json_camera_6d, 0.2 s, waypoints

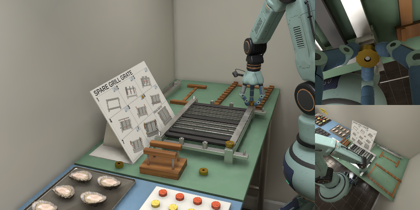R 418 -13 1541, 4 93 37, 96 -14 25, 23, tips 0 -19 147, 17 10 147, -17 10 146. Base. Camera 664, -4 -93 -38
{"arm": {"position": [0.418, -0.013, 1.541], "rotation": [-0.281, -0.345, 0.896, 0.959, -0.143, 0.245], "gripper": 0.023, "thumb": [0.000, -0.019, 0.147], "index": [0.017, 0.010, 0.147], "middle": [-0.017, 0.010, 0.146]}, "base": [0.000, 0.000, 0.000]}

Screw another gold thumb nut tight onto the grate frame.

{"arm": {"position": [0.418, -0.013, 1.541], "rotation": [0.202, -0.375, 0.905, 0.978, 0.034, -0.205], "gripper": 0.009, "thumb": [0.000, -0.005, 0.140], "index": [-0.001, 0.000, 0.137], "middle": [-0.002, 0.000, 0.138]}, "base": [0.000, 0.000, 0.000]}
